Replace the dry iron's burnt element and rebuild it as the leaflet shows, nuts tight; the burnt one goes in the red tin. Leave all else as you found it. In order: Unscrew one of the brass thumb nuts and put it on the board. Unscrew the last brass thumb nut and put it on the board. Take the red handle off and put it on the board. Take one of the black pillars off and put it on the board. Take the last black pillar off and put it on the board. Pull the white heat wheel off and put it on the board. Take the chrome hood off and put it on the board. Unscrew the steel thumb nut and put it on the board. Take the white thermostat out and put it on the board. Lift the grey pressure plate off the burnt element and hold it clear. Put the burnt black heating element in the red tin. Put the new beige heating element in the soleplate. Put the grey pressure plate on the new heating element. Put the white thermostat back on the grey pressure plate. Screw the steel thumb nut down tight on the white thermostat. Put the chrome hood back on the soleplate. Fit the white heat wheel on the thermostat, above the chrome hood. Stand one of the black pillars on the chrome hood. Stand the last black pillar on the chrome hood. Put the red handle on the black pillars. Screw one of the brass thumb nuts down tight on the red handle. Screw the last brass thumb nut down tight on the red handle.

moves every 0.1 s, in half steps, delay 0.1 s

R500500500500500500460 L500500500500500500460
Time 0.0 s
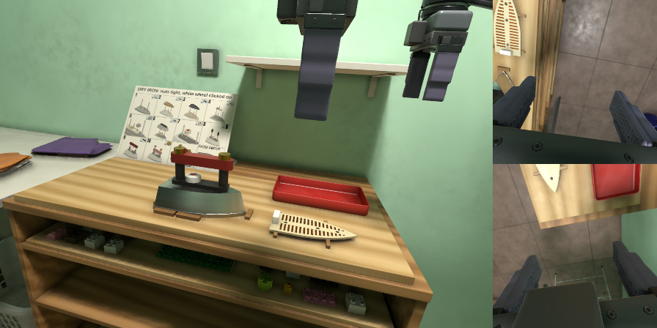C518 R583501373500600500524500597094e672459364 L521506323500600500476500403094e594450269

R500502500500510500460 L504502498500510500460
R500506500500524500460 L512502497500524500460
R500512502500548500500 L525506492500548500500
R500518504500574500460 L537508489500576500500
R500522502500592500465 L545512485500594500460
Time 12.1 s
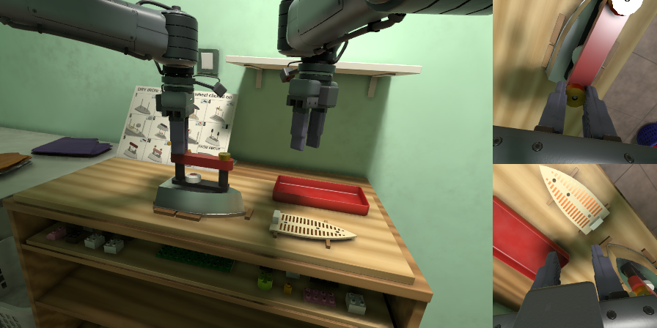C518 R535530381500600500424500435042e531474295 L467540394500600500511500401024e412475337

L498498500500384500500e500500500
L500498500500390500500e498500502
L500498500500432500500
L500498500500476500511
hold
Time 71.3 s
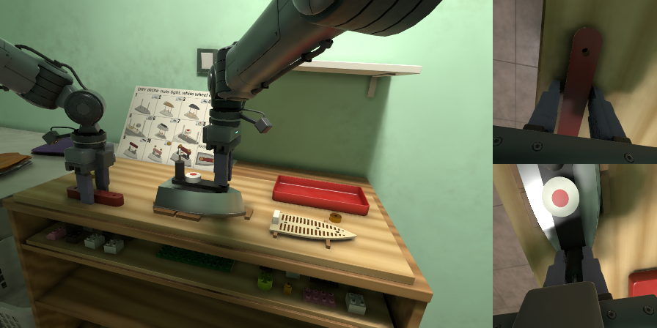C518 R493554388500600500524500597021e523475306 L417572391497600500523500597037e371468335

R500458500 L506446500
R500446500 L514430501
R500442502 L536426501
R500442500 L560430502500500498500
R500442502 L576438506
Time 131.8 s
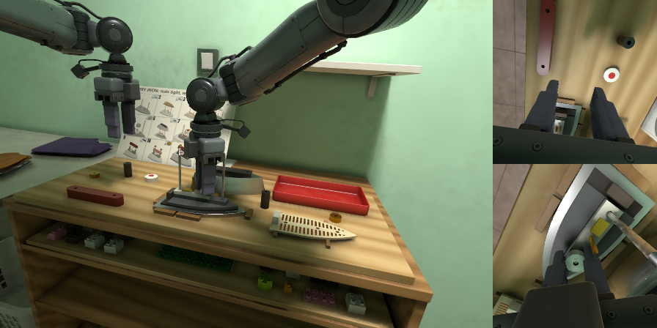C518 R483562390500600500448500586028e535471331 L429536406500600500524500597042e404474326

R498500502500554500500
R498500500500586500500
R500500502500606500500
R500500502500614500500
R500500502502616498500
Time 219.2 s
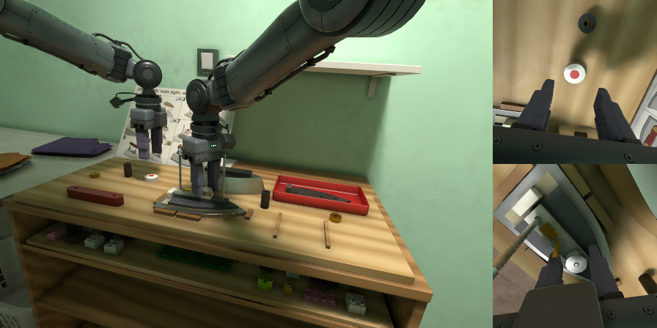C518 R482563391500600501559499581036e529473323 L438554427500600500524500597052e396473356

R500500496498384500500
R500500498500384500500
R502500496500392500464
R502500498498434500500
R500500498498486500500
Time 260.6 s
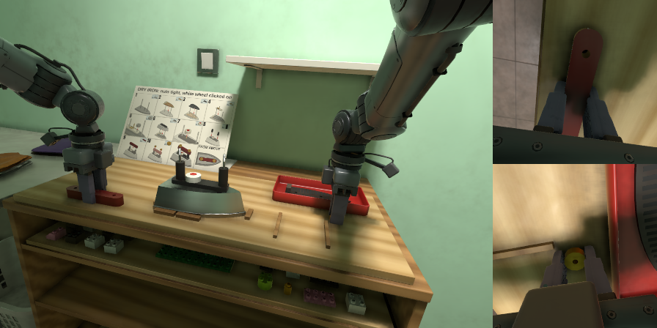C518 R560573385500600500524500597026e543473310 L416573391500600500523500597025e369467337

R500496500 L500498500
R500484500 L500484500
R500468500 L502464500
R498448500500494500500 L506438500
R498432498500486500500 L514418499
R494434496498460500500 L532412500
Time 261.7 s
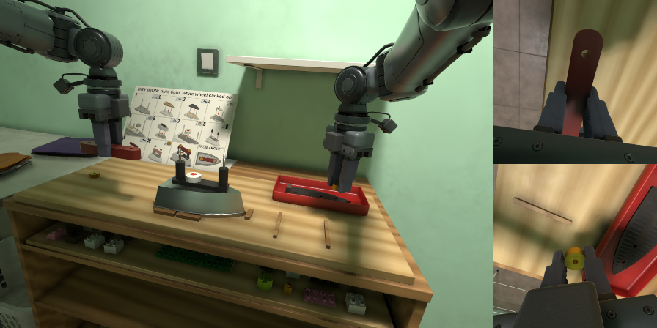C518 R557551383500600501456499590026e545472303 L431542391500600501523499597025e386471324

R485470491500392500500e543486509 L598468501
R483470491500392502500e545484511 L604486500
R485470491500392502500e551480512 L606494500500502500500
R484470493500394500500e583464518 L604498500
R484470493500396500500e608444528 L604500500
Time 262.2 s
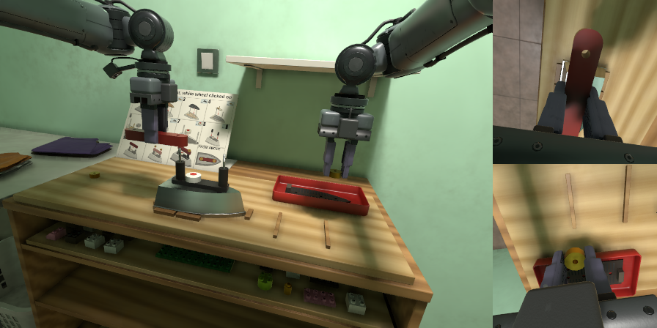C518 R553543380500600501400500507026e557468305 L457534391499600500525500597025e405474329

R489472491498404502500e606434536 L596500501
R491480491498430502500e576444530 L572498499
R492488493498456502500e545464519 L546498499
R494496496500478502500e519482509 L520500497
hold
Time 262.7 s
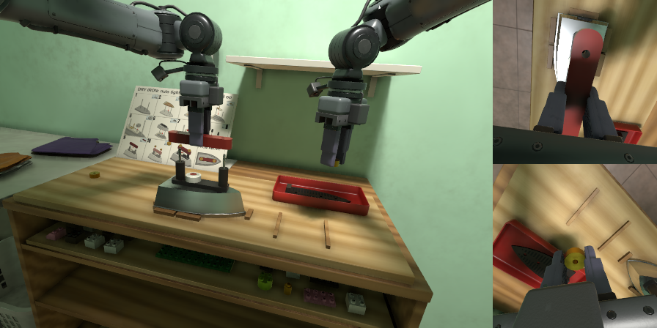C518 R549536378500600500423500436026e579455312 L480534391499600500525500597025e413474341

R500500500500500500500
hold
hold
hold
L502508500
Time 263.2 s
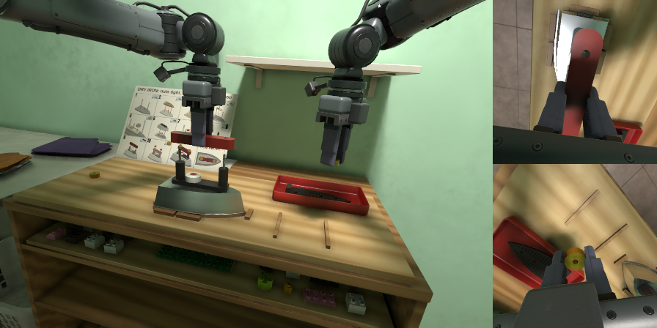C518 R549536378500600500425500434026e580454312 L480534391500600500525500597025e413474342

L502518500500502498500
L500518502
L498512502
L500510500
L500508500
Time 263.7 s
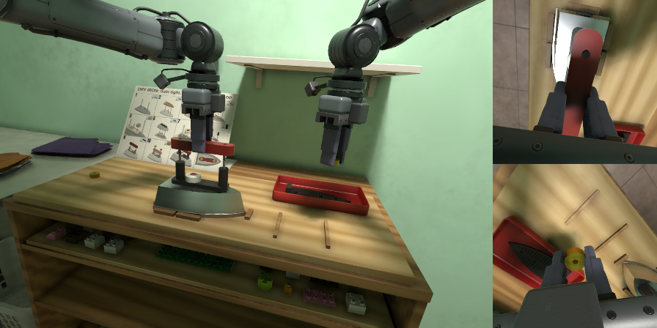C518 R549536378500600500425500434026e580454312 L480538391501600500526500597025e410474345

L500504500
hold
hold
hold
L502518500
Re508494507 L502534500
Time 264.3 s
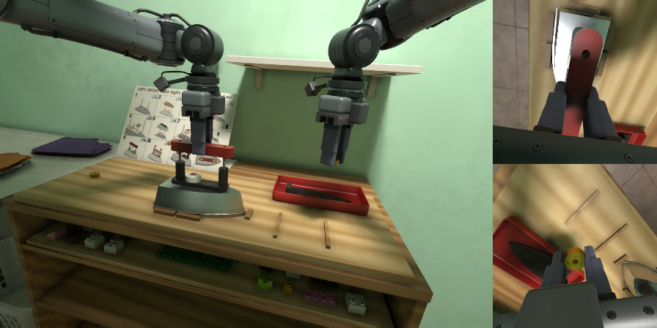C518 R549536378500600500425500434026e580454312 L480539391501600500526500597025e410474346

R500500502 L502532500
L500524500500500500512
L500512500
R500500498
hold
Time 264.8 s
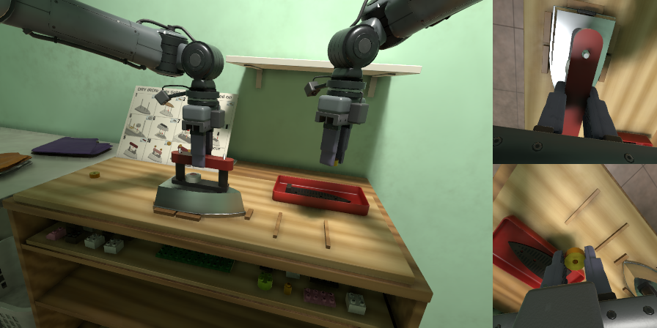C518 R549536378500600500425500434026e581453313 L480546391500600500526500597026e407474352

hold
L500500500
L500498500
R492498501e501496508 L500484500
R482496503e501496516 L500468500
R467494508e498498526 L500452500500498500500
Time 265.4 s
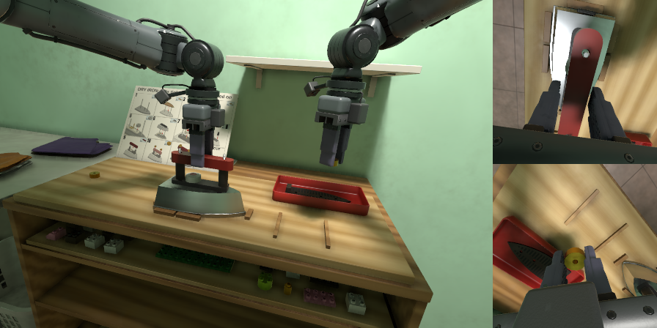C518 R548536378500600500425500434026e581453313 L480545391500600500526500597037e407474351

R451492508e493502536 L498444500500494500500
R437490511e491500545 L483452507500476500500
R429488511e488498555 L467468514500452502505
R427488513e486496561 L448484522500426502500
R429488513e481496563 L436496527500406500500
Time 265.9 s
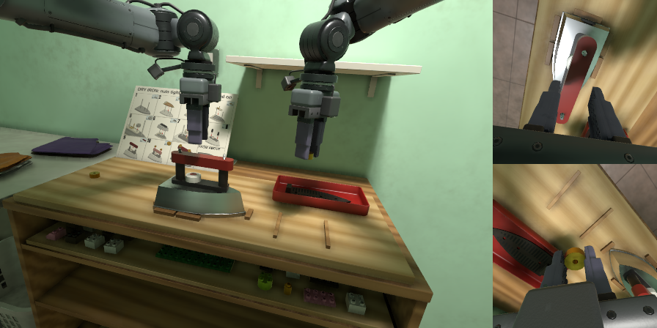C518 R534534380500600500425500434026e579453324 L477532392501600500506500600037e412475338

R427488513e477494565 L430500529500396500500
R427490511e473492566 L430500529500394500500
R431490511e469490568 L430502531500394500500
R429492513e465490568 L428508531500392502500
R427494513e461488569 L430514531500392502500
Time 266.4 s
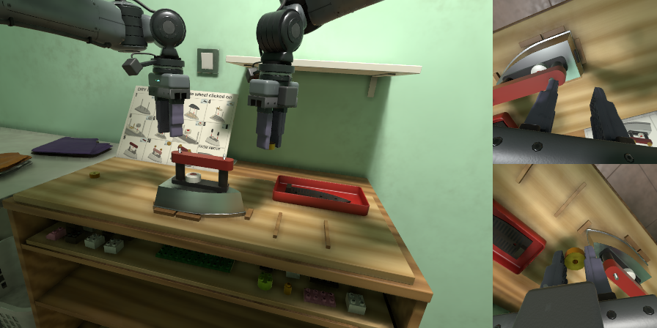C518 R515531384500600500425500434026e573451341 L458532400501600500421501561042e405474330

R429494511e457484567 L430520529502394500500
R435496511e458484559 L430526529502394500500
R445498510e460486547 L430528529500394500500
R461500507e471490534 L432528531500394500500
R478500504e482492521 L432528529500394500500
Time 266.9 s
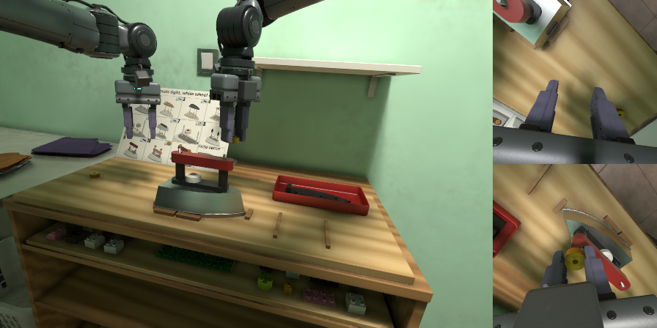C518 R496530387500600500425500434026e562447358 L438538409500600500407500463042e401474327

Re493496510 L430528529500394502500
R498498500 L430528531500394502500
L430528531502394500500
L430528531502394500500
L430530531500394500500
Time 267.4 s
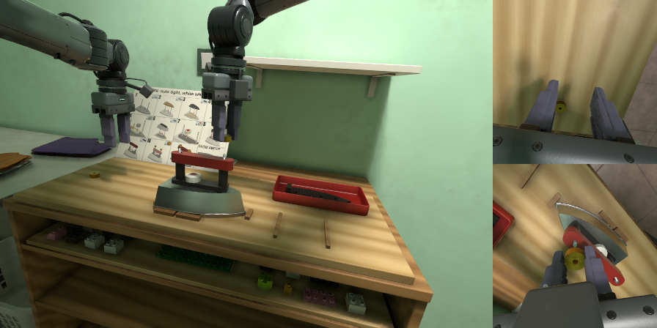C518 R493530387500600500425500434026e560446361 L419546417501600500484500401042e405475329

L432528531500396502500
L436526527500402502500
L442522524500414500500
L461516519500438500500
L477510512500462502500
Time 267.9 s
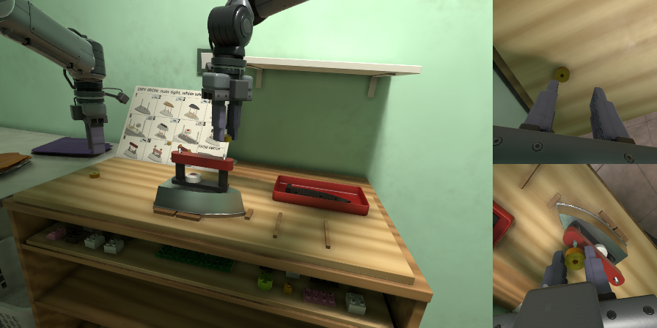C518 R493530387500600500425500434026e560446361 L400553425501600500572499431042e414475341

L490504505500482502500
L496500502
hold
hold
R500518500e496496506
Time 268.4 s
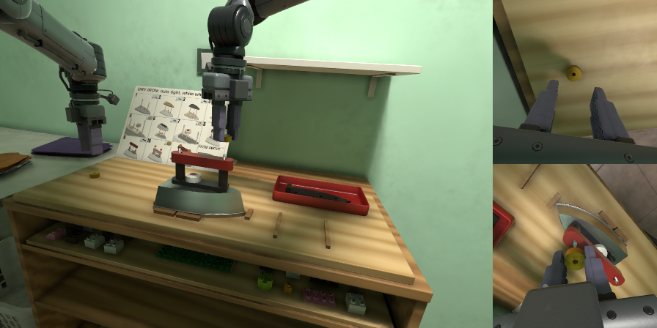C518 R493530387500600500425500434026e560446361 L397555426500600500583500445042e415474344

R500536500e495492510
R500536500500500500500e494498506
R500526500
R500518500
R500514500
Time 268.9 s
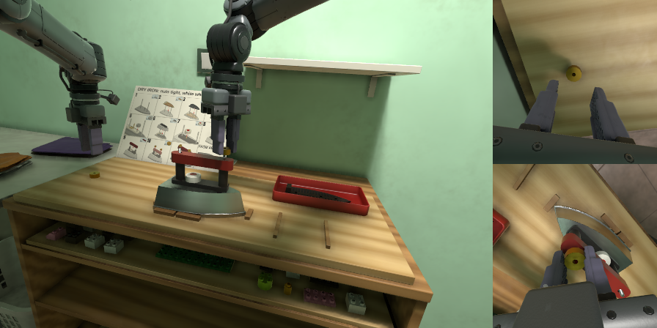C518 R493537387500600500425500434026e559446362 L397555426500600500583500445042e415474344

hold
hold
hold
R500502498
R500504498500508500500
R500504498500550500500
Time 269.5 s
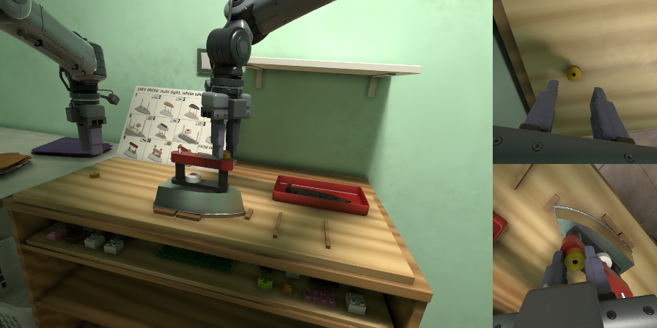C518 R493539387500600500424500435026e559446362 L397555427500600500583500444042e415474344

R500502500500594500500
R500502500500612500500
R500502500500618500500
R500502500500618500500
R500502500500616500500
